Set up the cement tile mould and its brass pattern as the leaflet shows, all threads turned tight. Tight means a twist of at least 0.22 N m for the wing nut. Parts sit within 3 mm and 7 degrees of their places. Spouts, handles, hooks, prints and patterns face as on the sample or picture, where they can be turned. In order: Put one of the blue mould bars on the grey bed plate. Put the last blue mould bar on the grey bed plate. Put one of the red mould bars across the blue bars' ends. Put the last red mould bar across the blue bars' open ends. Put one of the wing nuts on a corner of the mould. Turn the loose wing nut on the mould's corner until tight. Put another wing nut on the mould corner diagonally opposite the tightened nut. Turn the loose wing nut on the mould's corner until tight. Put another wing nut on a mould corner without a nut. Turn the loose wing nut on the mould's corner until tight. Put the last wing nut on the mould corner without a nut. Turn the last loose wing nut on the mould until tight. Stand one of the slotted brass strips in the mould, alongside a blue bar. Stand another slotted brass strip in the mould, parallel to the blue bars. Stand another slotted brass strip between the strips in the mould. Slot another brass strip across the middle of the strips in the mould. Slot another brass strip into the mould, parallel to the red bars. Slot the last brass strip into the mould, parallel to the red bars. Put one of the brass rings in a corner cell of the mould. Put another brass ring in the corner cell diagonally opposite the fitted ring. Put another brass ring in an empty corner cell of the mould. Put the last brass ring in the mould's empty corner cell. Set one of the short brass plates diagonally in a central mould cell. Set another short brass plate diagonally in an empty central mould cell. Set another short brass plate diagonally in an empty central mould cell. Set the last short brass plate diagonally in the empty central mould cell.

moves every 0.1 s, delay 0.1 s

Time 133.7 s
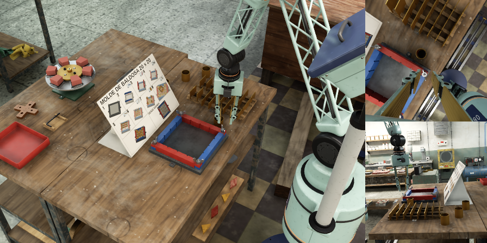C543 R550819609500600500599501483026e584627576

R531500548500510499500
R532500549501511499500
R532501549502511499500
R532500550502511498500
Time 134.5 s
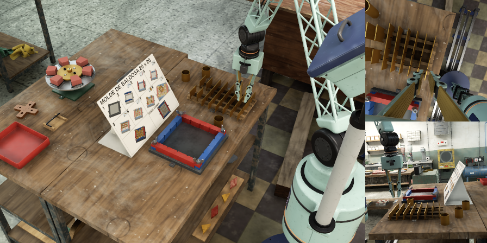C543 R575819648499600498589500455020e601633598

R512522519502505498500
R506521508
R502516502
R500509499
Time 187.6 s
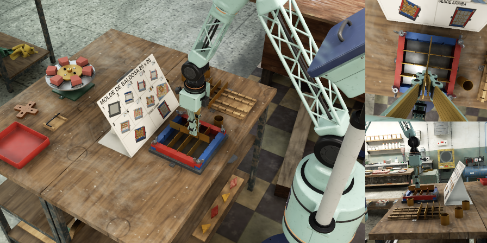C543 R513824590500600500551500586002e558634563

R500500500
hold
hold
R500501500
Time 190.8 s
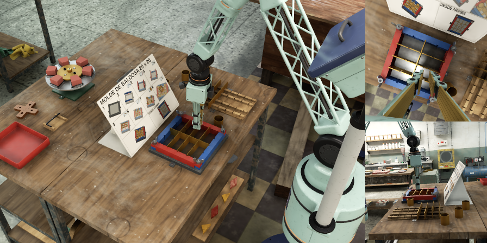C543 R519823607499600499520501598020e564635573

R519500553501470499500
R520500554502470500500
R520500554502470500500
R520501554502470499500
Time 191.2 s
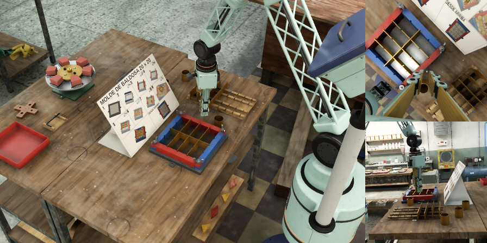C543 R527823628499600498477501597020e570637585

R520501554502470499500
R520501553502470499500
R520500554502471500500
R519501554502471500500
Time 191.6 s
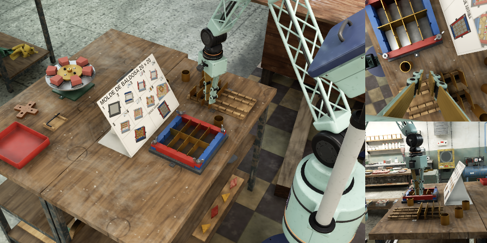C543 R535823650499600498439501579020e576642598

R518504550502472500500
R516507543503476500500
R511512531503483499500
R506514517503491499500
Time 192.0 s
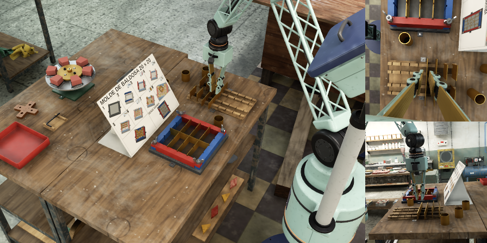C543 R541825668499600498416501554020e580647608

R502513507502496499500
R500508501
R500503500
hold
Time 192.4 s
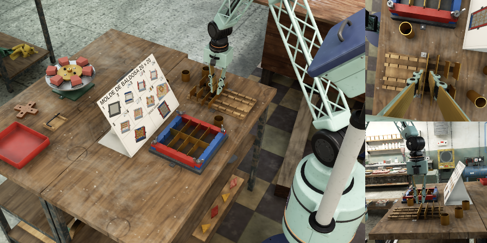C543 R542829670500600499414501551020e579650610

hold
hold
hold
R500505501
R500511501
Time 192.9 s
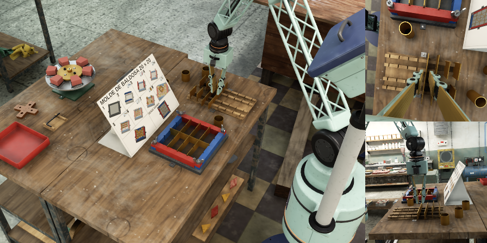C543 R542829670500600500414500551020e579650610

R501518501
R501520500
R501517500
R500512501
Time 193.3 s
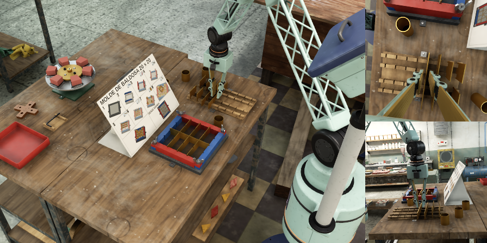C543 R542837670500600500414501551020e577654614

R501506500
hold
hold
R500500500500500501480
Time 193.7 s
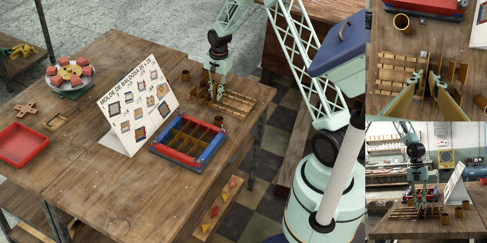C543 R542838670500600500414500551020e576655615

hold
R500500500
hold
hold
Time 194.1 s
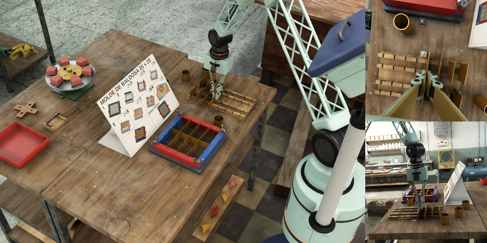C543 R542838670500600500414500551002e577655615

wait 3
R500491500
R500482500
R500471500
R500466499501501500500
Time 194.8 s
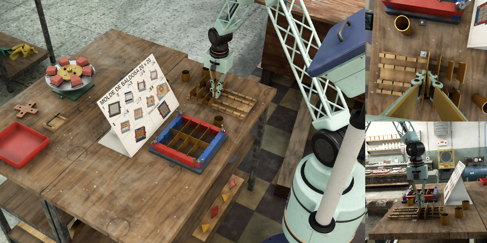C543 R542834670499600500414500551002e579651612

R497466495500504499500
R493470488500509499500
R486479476499517499500
R481484463500526500500
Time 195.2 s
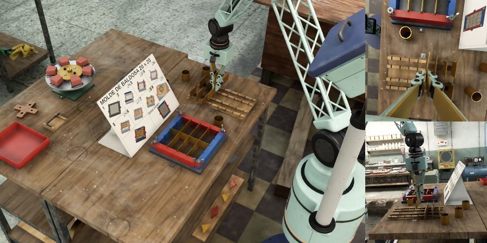C543 R541822668500600500417499556002e581645605

R476491455500531500500
R474495452499533500500
R474499453498533500500
R475500453498534501500
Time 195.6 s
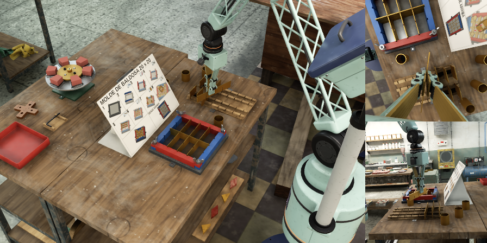C543 R531818648500600502452499588002e574638591

R475499452499534501500
R475500451499534501500
R474500452498534500500
R474500453498534501500
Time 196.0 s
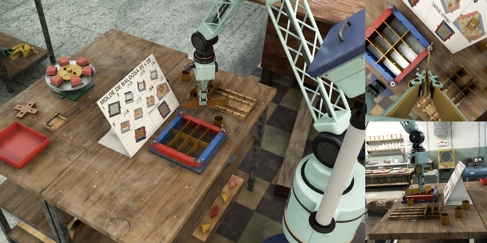C543 R522818631500600502493498600002e570636582

R476499455498532501500
R478501458498529501500
R483505468498522501500
R488512479498515501500
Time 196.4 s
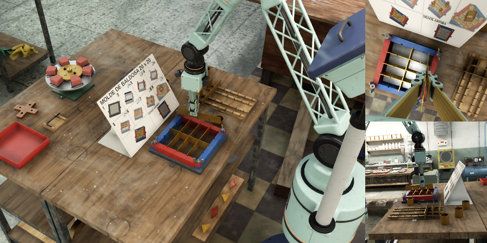C543 R511818611500600502542498591002e562635570

R495515490498508501500
R498515497
R500509501499500500500
R500504501
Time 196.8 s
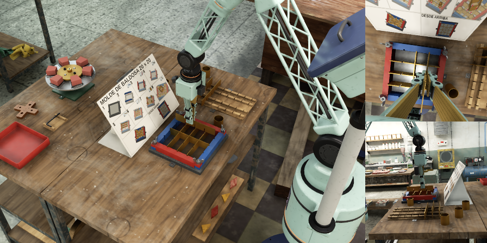C543 R509824607500600500551500586002e558638572

R500501500
hold
hold
hold
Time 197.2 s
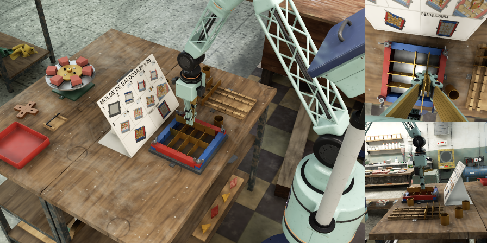C543 R509824607500600500551500586002e558638572

R500502500
R500504500
R500505500
R500504500
R500504500
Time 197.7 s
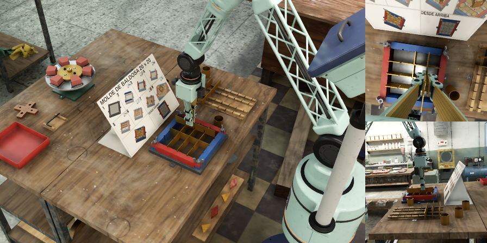C543 R509826607500600500551500586002e556639573

R500505500
R500506500
R500507500
R500509500
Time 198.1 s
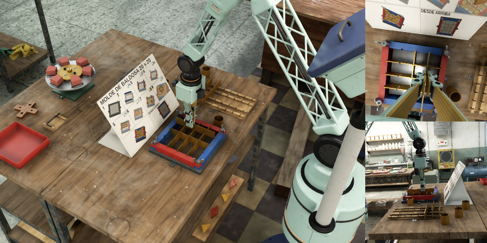C543 R509828607500600500551500586002e555641574

R500511500
R500513500
R500512500
R500509500
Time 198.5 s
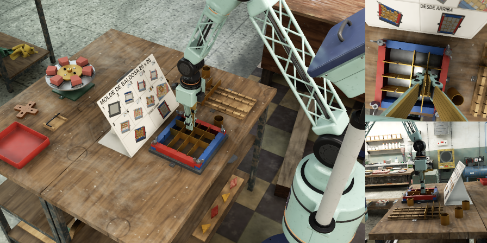C543 R509833607500600500551500586002e552644576

R501505500
hold
R500500500
hold
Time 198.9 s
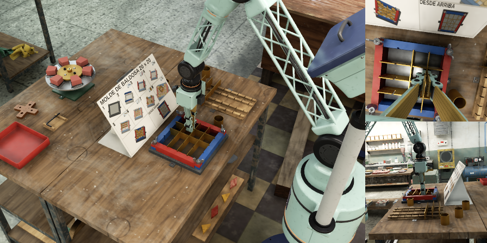C543 R509835607500600500551500586002e551645577

hold
R500501500500500500514
hold
hold
hold
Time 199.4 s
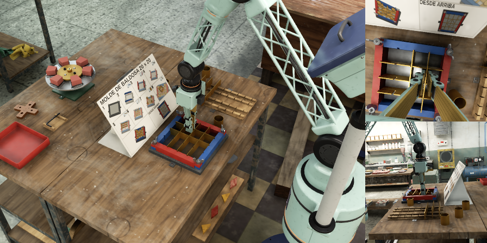C543 R509836607500600500551500586020e551645577

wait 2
R500498500
R500490501
R501481503500498500500
R505474512500492500500
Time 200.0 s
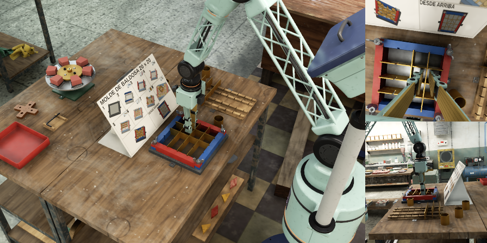C543 R509833607500600500551500586020e553643575

R509472523500485500500
R513479537499476499500
R516489546499470499500
R518498552500466499500
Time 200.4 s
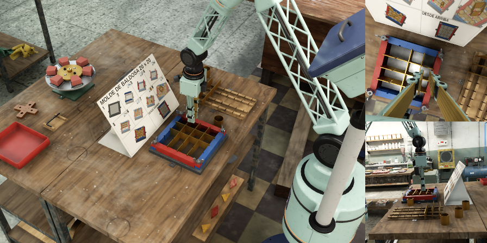C543 R513823618500600500527500596020e562639580

R520499553501465500500
R520500553501465500500
R520501553501465500500
R519501552502466500500
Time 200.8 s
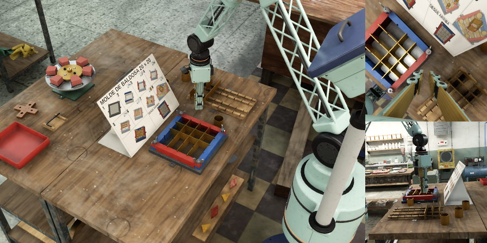C543 R521823640500600498478502597020e568643592

R519500553502466500500
R519501553502465500500
R519502552502466500500
R517505546502470500500
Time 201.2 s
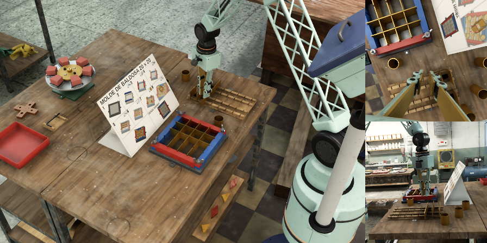C543 R528823661499600498433501575020e574648604

R513509537502476500500
R508514523502485499500
R504513510503493499500
R500510503
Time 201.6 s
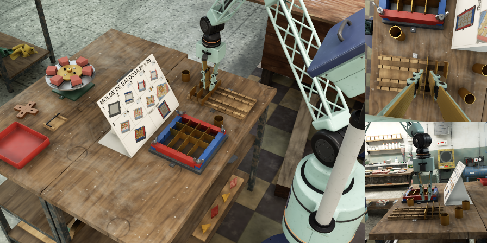C543 R533827674500600498415501552020e575653612

R499506500502499500500
R500502500
hold
hold
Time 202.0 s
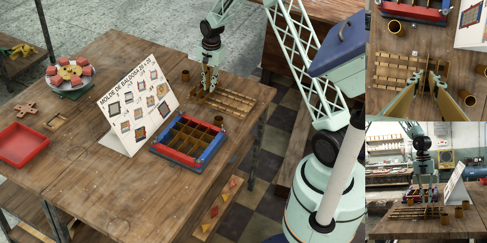C543 R533829675500600500414500551020e575653612

hold
R500505500
R500511500
R500518500500501500500
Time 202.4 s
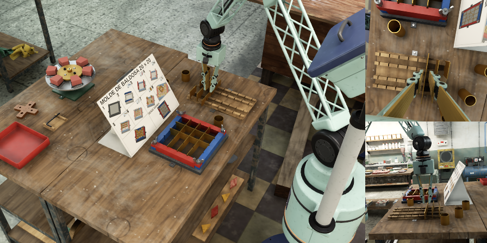C543 R533830675500600500414500551020e574654613

R501520500
R501517500
R500512500
R500506499
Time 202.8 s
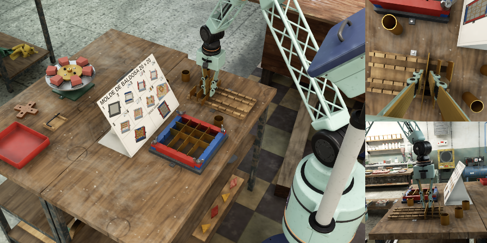C543 R533837675500600500414500551020e572658616

hold
R500500500
R500500500500500500480
hold
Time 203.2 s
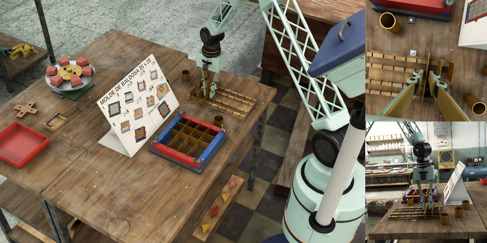C543 R533838675500600500414500551020e572659616

R500500500
hold
hold
hold
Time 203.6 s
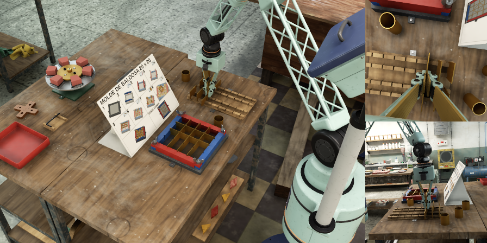C543 R533838675500600500414500551002e572659616

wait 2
R500491500
R500481500
R500470500
R500465499
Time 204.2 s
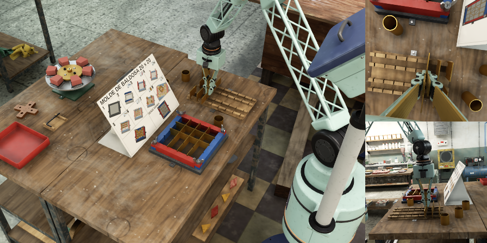C543 R533834675500600500414500551002e573657615

R498466494500503499500
R494471486500507499500
R487479472500514500500
R482485459499520500500
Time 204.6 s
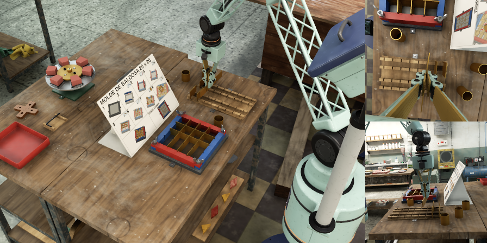C543 R531820669500600501420500560002e576647604

R479491451499524500500
R478496450499525500500
R479499449499526500500
R478499449498525500500
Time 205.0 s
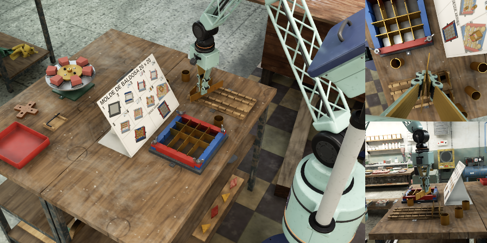C543 R522818649500600502446499584002e571641592

R478500449498525500500
R478500449498525500500
R478500448499526501500
R477499449499526501500
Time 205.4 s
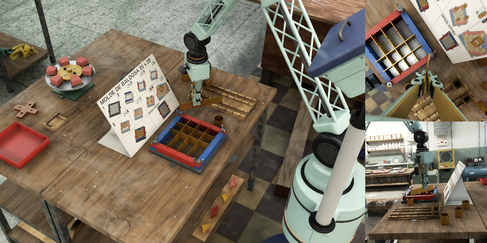C543 R513818628500600502480498598002e565638580

R478500448498526501500
R478500449498525500500
R477500449498525500500
R477499449498525501500
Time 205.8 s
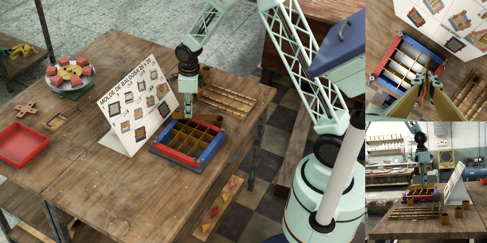C543 R504818606501600502517498599002e559636568

R479500451498525501500
R481501455498523501500
R485506466498517500500
R489511477498511500500
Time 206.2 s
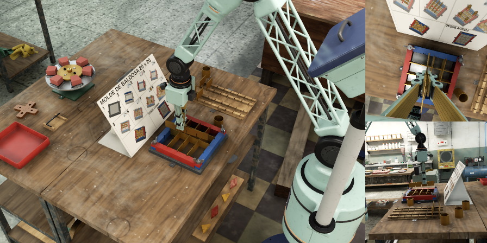C543 R497818588501600502547498588002e554635558

R494515489498506501500
R498514496
R500510500
R500505500
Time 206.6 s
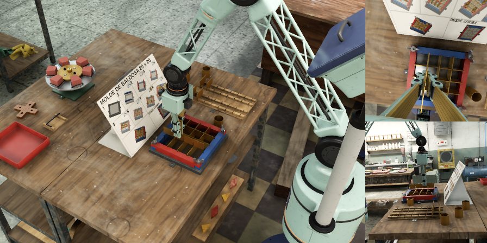C543 R495823585500600500552500586002e550637558

hold
hold
hold
R500502501
